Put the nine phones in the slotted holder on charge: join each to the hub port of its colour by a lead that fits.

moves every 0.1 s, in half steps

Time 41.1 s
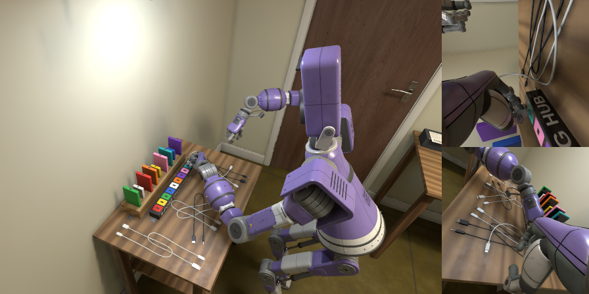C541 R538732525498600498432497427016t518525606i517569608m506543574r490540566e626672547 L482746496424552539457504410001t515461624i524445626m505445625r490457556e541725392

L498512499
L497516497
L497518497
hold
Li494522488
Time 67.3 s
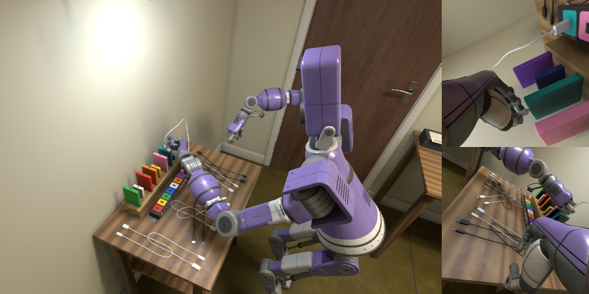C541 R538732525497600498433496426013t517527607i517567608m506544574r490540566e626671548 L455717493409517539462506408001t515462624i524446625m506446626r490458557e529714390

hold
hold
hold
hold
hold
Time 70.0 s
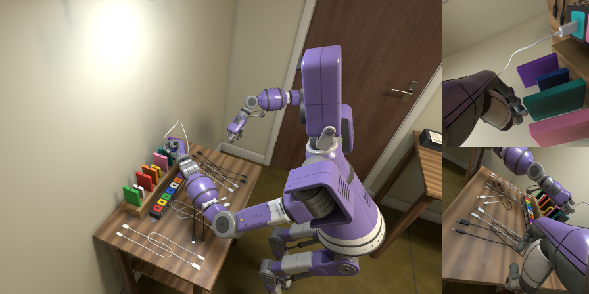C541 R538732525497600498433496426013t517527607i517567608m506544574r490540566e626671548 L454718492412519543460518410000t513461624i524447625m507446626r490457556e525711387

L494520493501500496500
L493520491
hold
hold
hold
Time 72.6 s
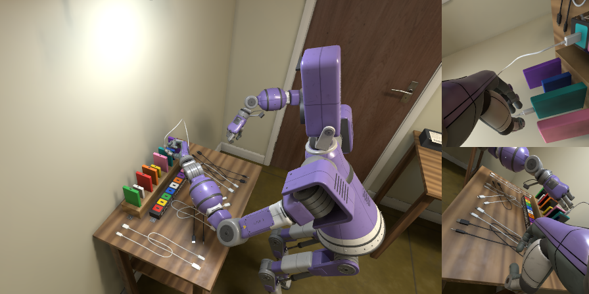C541 R538732525497600497433496426013t517527607i517567608m506544574r490540566e626671548 L459714487412520542461519410015t515468624i524438625m506438625r490459566e530717383

L536446450e528526465
L557440444e537530461
L576452443e547536460
L590468442e558540455
L592486443e564536453
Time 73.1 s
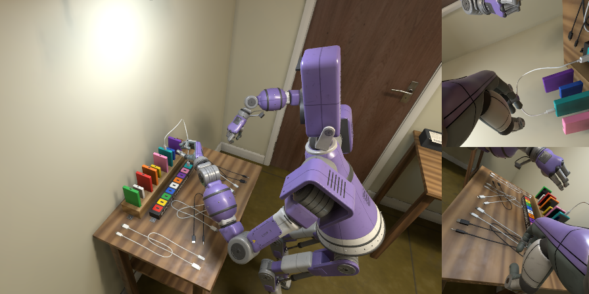C541 R538732526497600497433496426013t517527607i517567608m506544574r490540566e626671548 L476703472412520542461519410015t515468624i523438625m506438625r490459566e540725374

L593500445e571534449
L584510451e568528452
L570512460e559520458
L548510472e543512469
L525506487e523506485
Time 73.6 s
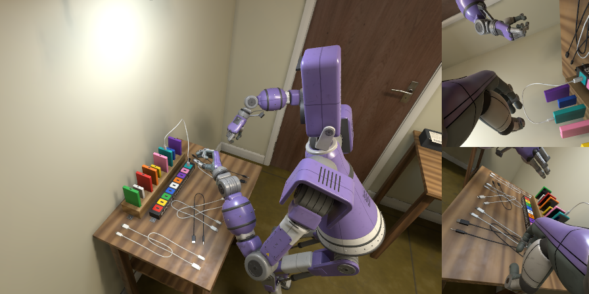C541 R538732525497600497433496426013t517527607i517567608m506544574r490540566e626671548 L494704462412520542461519410015t515468624i523438625m506438625r490459566e555731363

hold
hold
hold
R500502492500490500500t500499500 L498506480492502500500t500502500i500498500m500498500
R500502484500476500500 L496512455484504500500
R499504473500462500500e465506500 L490518428471506502500t500502500i500498500m500498500
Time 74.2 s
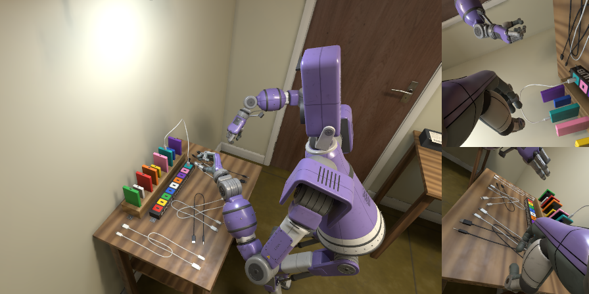C541 R538732524498600497438496421014t517527607i517567608m506544574r490540566e624672548 L494706458412522542460514409018t515470624i523437625m506437625r490459566e555729357

R499504467500452500500e458506499 L489524408463508500500
R499506461500444500500 L486528392454510500500
R501508458500440500500 L487530387454510500500e477392382
R501506458502438499500 L486528385453510503500
R501508458501438498500 L488530385452508501500
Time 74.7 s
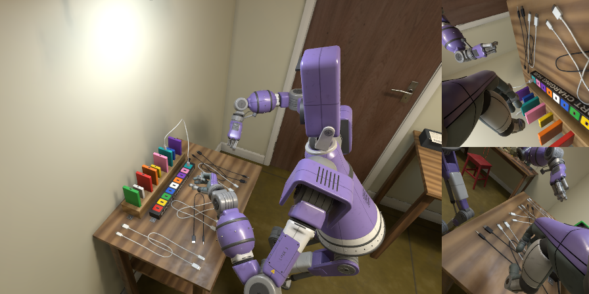C541 R538734514499600497483497402014t517527607i517567608m506544574r490540566e611675546 L491713431415536538453480414020t515471624i524436625m506436625r490459566e548704327

R499506459499440498500 L486528392454508500500
R501508458500438500500 L488526399457508502500
R501506458500438500500e436506480 L489522418465506501500
R501506458502440499500e438504478 L494516441475504501500
R498506457500440500500e435504475 L495510466485502500500
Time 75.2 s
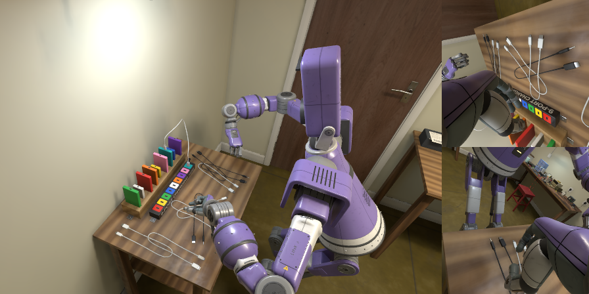C541 R539735504501600497537497407014t517527607i517567608m506544574r490540566e596678542 L489719408417547529448453428020t515471624i524436625m506436625r490459566e549675313

R501508458500440500500
R499506459500440500500
R499506459502438499500
R501506458502438499500
R501504458500440500500
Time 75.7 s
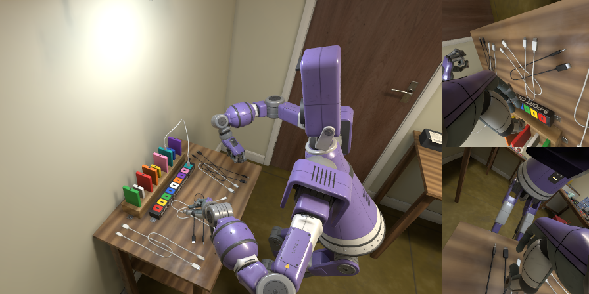C541 R539737493502600498580497440014t517527607i517567608m506544574r490540566e581680534 L489720406417548528448451430020t515471624i524436625m506436625r490459566e549673313

R501504458500440500500e447490465
R499506461500440500500e442470464
R499504459500438500500e442458462
R501504458500438500500e442456458
R501504458502438499500e445456453
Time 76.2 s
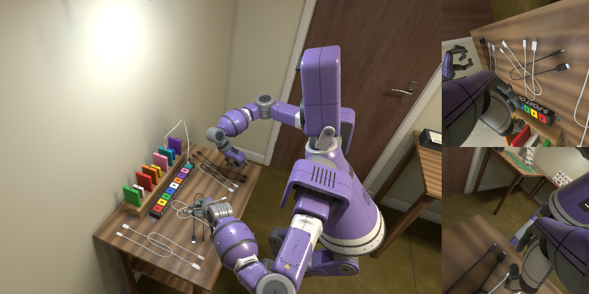C541 R539738483503600499599497489014t517527607i517567608m506544574r490540566e567673524 L489720406417548528448451430020t515471624i524436625m506436625r490459566e549673313

R501504460502438499500e449462450
R499504461500440500500e457480452
R501504460500438500500e461480451
R501504458500438500500e463474448
R501508458500440500500e468482451
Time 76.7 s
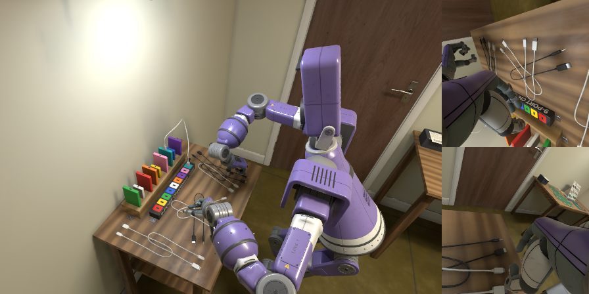C541 R539739473503600502590497543014t517527607i517567608m506544574r490540566e556666512 L489720406417547528448451430020t515471624i524436625m506436625r490459566e549673313

R501528458500442500500e471508450
R501548458500448500500e475524449
R500556465500460500500e481528453
R499548475500472500500
R501530487
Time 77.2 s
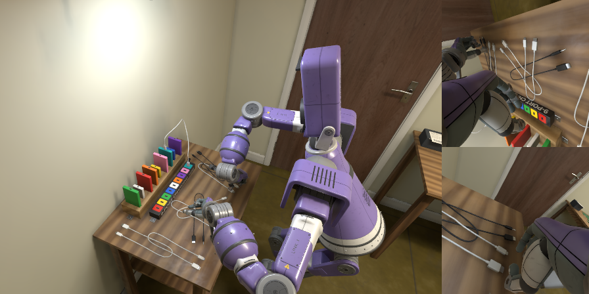C541 R539749463502600503565496576014t517527607i517567608m506544574r490540566e550670500 L489720406417548528448451430020t515471624i524436625m506436625r490459566e549673313

hold
R500502500498500501500
hold
hold
R495512504
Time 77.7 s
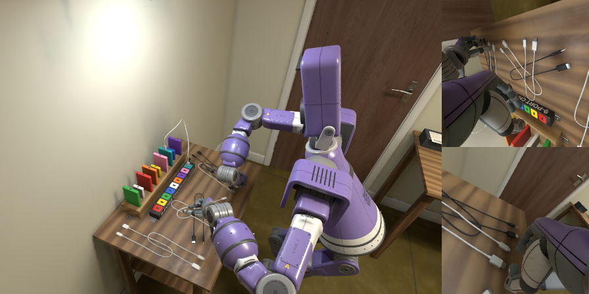C541 R539751463502600502564497577014t517527607i517567608m506544574r490540566e550671499 L489720406417548528448451430020t515471624i524436625m506436625r490459566e549673313

R490528507500498500500
R488538510
R488540508501496502500
R491532507
R495524504
